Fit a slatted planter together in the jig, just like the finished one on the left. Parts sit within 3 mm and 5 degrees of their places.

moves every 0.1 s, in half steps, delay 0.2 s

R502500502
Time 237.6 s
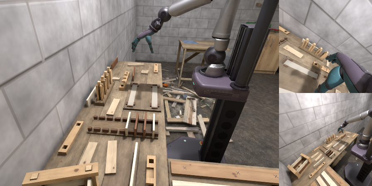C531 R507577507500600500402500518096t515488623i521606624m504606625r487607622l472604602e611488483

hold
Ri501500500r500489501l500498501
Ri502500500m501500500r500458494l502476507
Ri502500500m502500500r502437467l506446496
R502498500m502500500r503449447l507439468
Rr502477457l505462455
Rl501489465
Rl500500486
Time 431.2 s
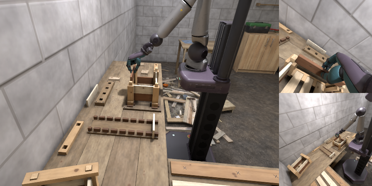C531 R492607497491600499401491512005t515536625i524556626m506557625r490543556l478542551e579489495

hold
hold
hold
R502516502
R502536500502500500500t502513496
R504558499
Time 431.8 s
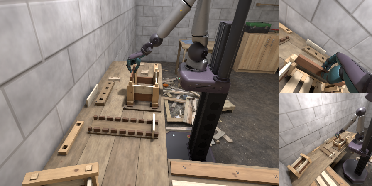C531 R492607498491600499401491512005t515536625i524556626m506557625r490543556l478542551e578489495

R502570500e414518522
R502576500e404524535
R502578502e401530542
R502574502e403536541
R502568502e411538540
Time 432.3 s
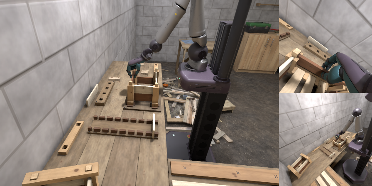C531 R492616498491600500401491512005t515536625i524556626m506557625r490543556l478542551e566491498

R502556500e426534536
R502544500e443530530
R502526500
hold
hold
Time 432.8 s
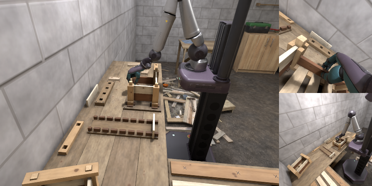C531 R492631498491600500401491512005t515536625i524556626m506557625r490543556l478542551e549498505

hold
R502502502
R503502504500502500500
R505502505e495502505
R505504505502502500500e495504509
Re494504513
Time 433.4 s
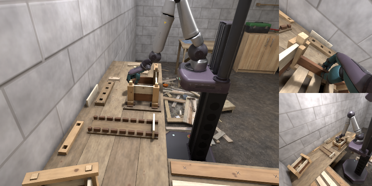C531 R492632498491600500401491513005t515536625i524556626m506557625r490543556l478542551e548499506

hold
hold
hold
hold
Rt501507498i499496499m500498499
